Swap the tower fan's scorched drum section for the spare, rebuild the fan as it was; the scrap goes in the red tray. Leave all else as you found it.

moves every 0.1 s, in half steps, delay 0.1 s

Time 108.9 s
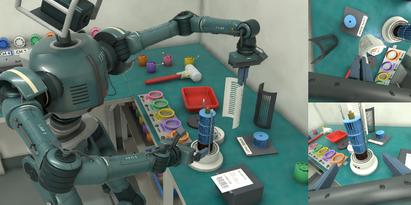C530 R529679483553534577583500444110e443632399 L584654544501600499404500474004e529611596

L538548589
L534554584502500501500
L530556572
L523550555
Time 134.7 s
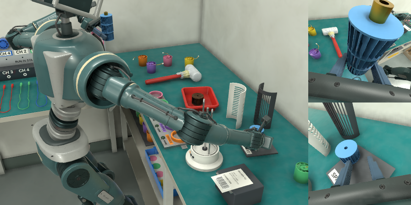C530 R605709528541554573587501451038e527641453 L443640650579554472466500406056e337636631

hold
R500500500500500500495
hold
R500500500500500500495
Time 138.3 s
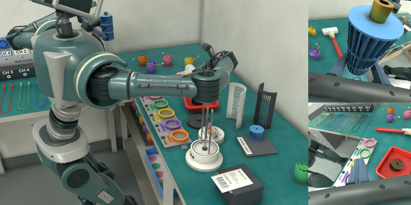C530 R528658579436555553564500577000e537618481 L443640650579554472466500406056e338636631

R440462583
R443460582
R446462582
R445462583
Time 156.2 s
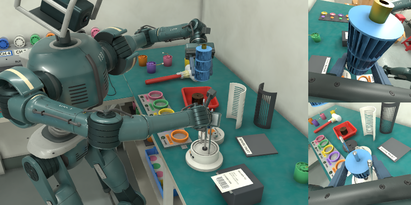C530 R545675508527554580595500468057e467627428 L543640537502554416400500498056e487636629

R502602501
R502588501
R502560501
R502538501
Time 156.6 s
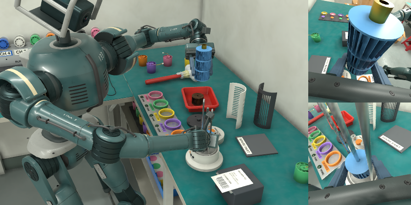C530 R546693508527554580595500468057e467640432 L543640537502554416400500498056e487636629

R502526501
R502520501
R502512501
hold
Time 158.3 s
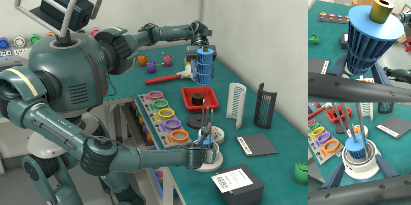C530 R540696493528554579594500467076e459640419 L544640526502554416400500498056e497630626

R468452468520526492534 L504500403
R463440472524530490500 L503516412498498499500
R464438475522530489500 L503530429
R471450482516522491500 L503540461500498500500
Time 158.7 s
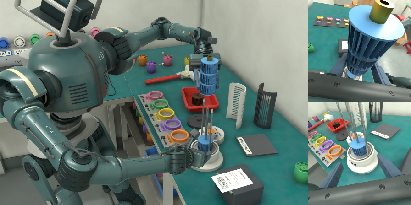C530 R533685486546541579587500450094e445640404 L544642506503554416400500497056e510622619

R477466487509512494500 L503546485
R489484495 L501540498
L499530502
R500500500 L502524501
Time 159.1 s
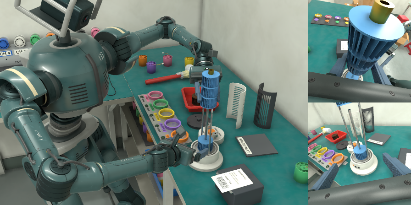C530 R529679483554534577582500443110e440639400 L545650503503554416400500496056e511621618

L502520501
L500512500
hold
hold
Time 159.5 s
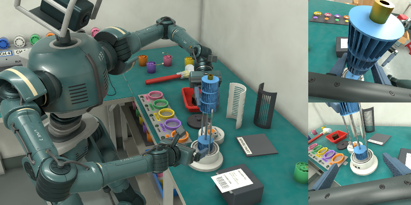C530 R529679483554534577582500443110e440639400 L545654503503554416400500496056e511622618

hold
hold
L502518501
L502540501
L502564501
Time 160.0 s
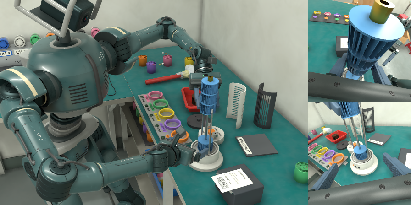C530 R529679483554534577582500443110e440639400 L545658503503554416400500496056e512622618

L502580501
L502590501
L502588501
L502574501501500498500
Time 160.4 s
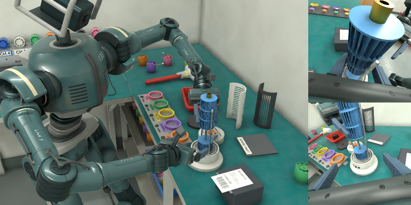C530 R529679483554534577582500443110e440639400 L545676503503554416400500496056e515622615

L502558501
L502540501
L502526501
L502518501
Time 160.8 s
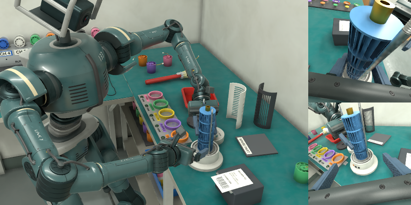C530 R529679483554534577582500443110e440639400 L545686502503554416400500496056e518623612

L502516501
L502510501
hold
hold
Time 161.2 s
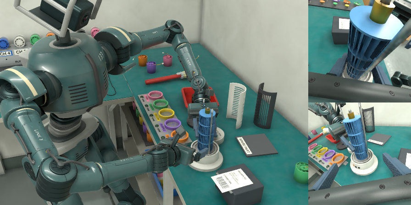C530 R529679483554534577582500443110e440639400 L545687502503554416400500496056e518624612

L502506501500500500520
hold
hold
hold
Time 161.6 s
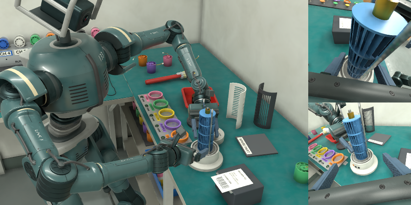C530 R529679483554534577582500443110e440639400 L545688503503554416400500496076e518624612

L498498503
L498498520
L497498544
L496496565
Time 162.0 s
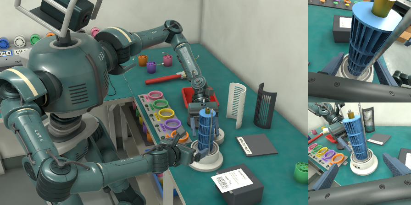C530 R529679483554534577582500443110e440639400 L545688507503554416400500496076e515624615

L497494575
L499492565
L506488548504500501500e459500525
R500500500 L525472541512498501500e469502520
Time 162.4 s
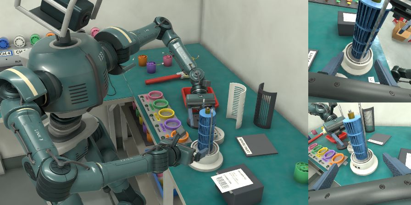C530 R529679483554534577582500443110e440639400 L545686521503555416400500496076e504623623

L543454544520496502500
L552448551534492504500
L562448558545490505500
L570450560548488504500
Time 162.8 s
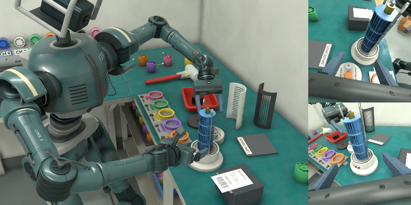C530 R529679484554534577582500443110e440639400 L556675532506573432400500491076e502622624

L573450563550488505495
L573454563549488507500
L575460564548488509495
L577466568548490509500
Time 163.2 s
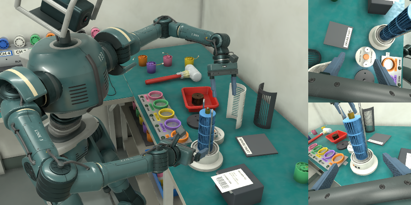C530 R529679483554534577582500443110e440639400 L572665546507593463402500482067e512621617

L577476568546490510495e563486441
Re500498500 L577484568545492512500e562482436
L573494563539494510495
L559504548525496505500
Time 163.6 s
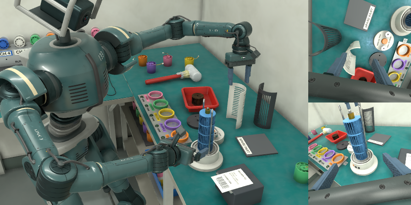C530 R529679483554534577582500443110e440639400 L589661561501600494403500475057e525618605

L540512530513498502495
L520512514
L508506503501502498495
hold
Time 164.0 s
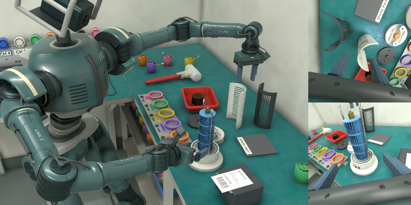C530 R529679484554534577582500443110e440639400 L594663565500600500403500474047e528618601

L500500500500500500495
hold
L499500497500500500495
L500506500
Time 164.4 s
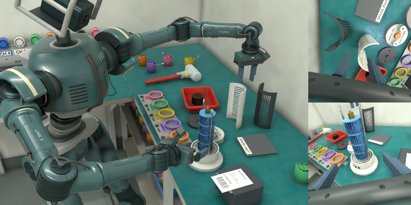C530 R529679483554534577582500443110e440639400 L594663565500600500403500474037e528618601

L501518506500500500494
L502530508
L501532506500500500494
L499528502
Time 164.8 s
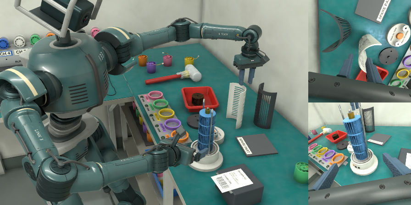C530 R529679484554534577582500443110e440639400 L594669566500600500403500474025e527619601

L500526500500500500494
L500520500
L500510500
hold
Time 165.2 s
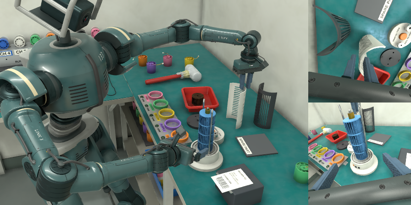C530 R529679483554534577582500443110e440639400 L594673566500600500403500474019e527620602

hold
L500500500500500500494
hold
L500500500500500500495
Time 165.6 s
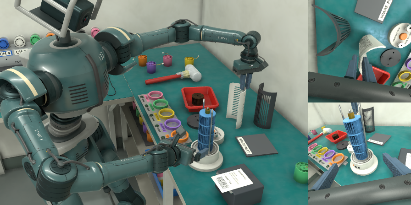C530 R529679483554534577582500443110e440639400 L594673566500600500403500474013e527620602

hold
L500500500500500500497
hold
hold
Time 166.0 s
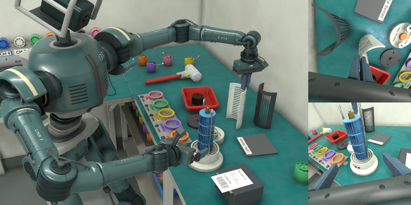C530 R529679483554534577582500443110e440639400 L594673566500600500403500474004e527620602

hold
L500496500
L500484500
L501472498
L501468498
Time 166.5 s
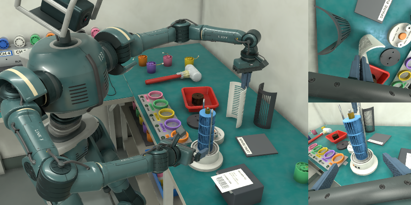C530 R529679484554534577582500443110e440639400 L594670566500600500403500474004e527620602

L500474500
hold
L500496500
hold
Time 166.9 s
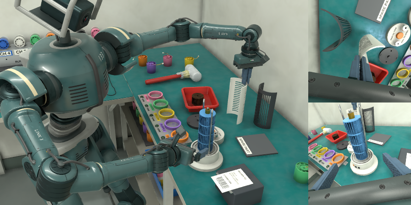C530 R529679483554534577582500443110e440639400 L594666566500600500403500474004e527619601

hold
L494496481
L485490458
L481480433
L477474416
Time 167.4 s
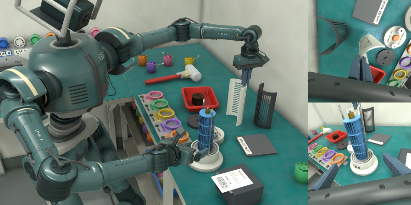C530 R529679484554534577582500443110e440639400 L592664558500600500403500474004e528618599

L474472407499502502500e518482466
L474472404e524482458
L474472404
L472474403502502501500
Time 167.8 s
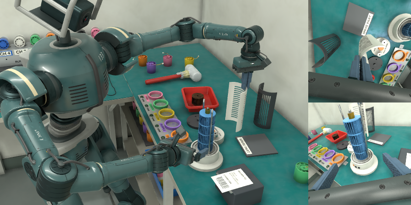C530 R529679483554534577582500443110e440639400 L586658537500600500403500475004e533615591

L467476404
L460478407
L450486417
L445494428
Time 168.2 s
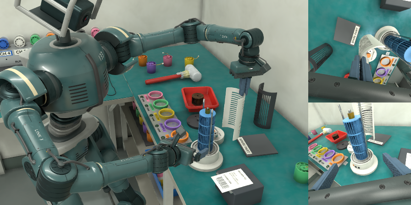C530 R529679483554534577582500443110e440639400 L577654518499600501403499476004e537614580

L448502452499502502500
L457508475498502506500e501496496
L465512488496500509500
L472512491495500514500
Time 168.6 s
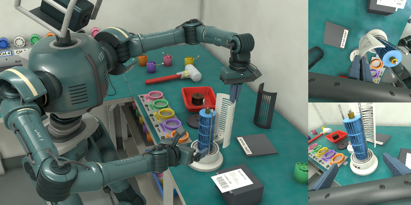C530 R529679484554534577582500443110e440639400 L567655510496600499403496476004e538613579

L476512493496500517500
L477512494497500515500
L487506498497500508500
L496502499
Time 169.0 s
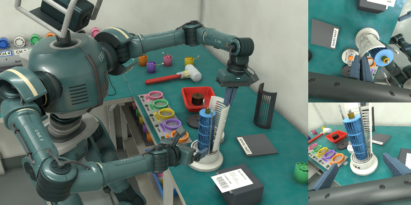C530 R529679483554534577582500443110e440639400 L562657509486599497404486477004e538615579

hold
hold
hold
L496504495
L493508493503498499500
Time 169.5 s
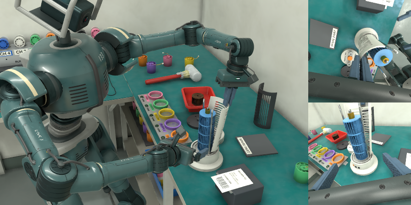C530 R529679483554534577582500443110e440639400 L562658509486599497404486477004e538615579

L495512494
L498512496
L498508499
L500504500
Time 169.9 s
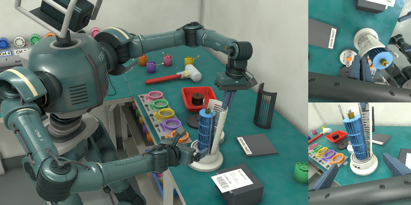C530 R529679483554534577582500443110e440639400 L561660508486599498404486476004e538616578

L505502503
L509502504
L512500504
L511500502
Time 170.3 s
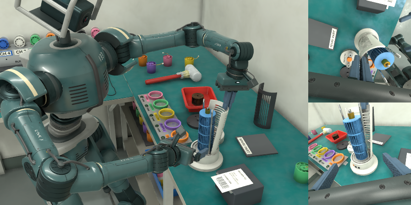C530 R529679483554534577582500443110e440639400 L562660508486599497404485476004e538616578

L502502501501500496500
L494504498502500494500
L483504496502500489500
L474502492503500485500
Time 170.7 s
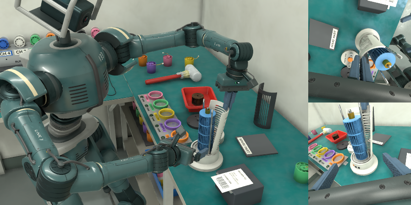C530 R529679484554534577582500443110e440639400 L561661508490599498404489476004e538616578

L470504491504500483500
L474506492505500486500
L485508494503500492500
L494508498
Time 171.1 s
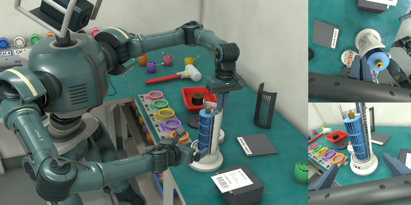C530 R529679484554534577582500443110e440639400 L556660506500600501403500475004e538615579

L500508500500500500500
L500508500
L500508500500500500513
hold
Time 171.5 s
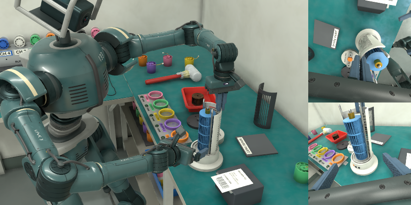C530 R529679484554534577582500443110e440639400 L556661506500600501403500476009e538615579

hold
hold
L500496500
L500480500
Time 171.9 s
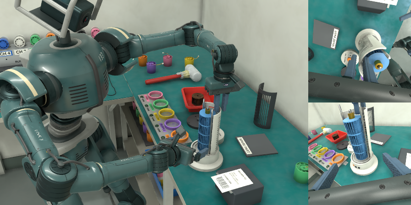C530 R529679484554534577582500443110e440639400 L556661506500600501403500475017e538615579

L500460500
L503452502
L510456510
L532472532
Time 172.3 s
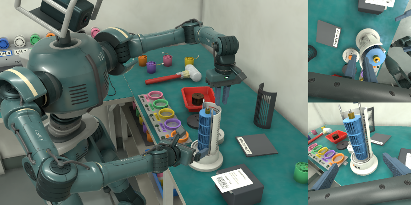C530 R529679483554534577582500443110e440639400 L557652507500600501403500476017e538612579

L554488552
L570502568
L577512575
L578516578500498500500e488504531
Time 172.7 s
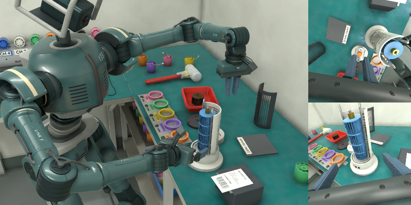C530 R529679483554534577582500443110e440639400 L571651521500600501403500476017e535614585

L579518579500498500500e492504522
L578518578e496504512
L579522576500500500500e495502507
L579522576e499504497
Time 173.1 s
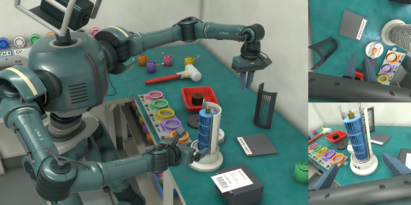C530 R529679484554534577582500443110e440639400 L588656538499600500403499475017e534614588

L577522575
L577524572
L572526569501498498500
L554524552
